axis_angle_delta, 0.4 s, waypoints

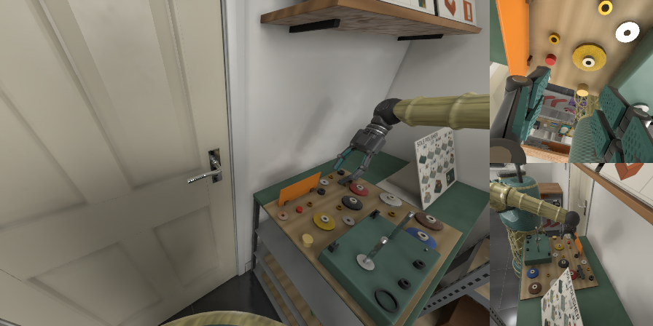R 729 -7 208, -48 25 -84, -46 -89 -1, 56. Camera 125 47 561, 70 45 -56, 54 -84 0

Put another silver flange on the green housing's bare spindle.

position: 12.3 5.3 -10.0; rotation: -0.27 -0.58 -0.77 0.5; gripper: 5.5
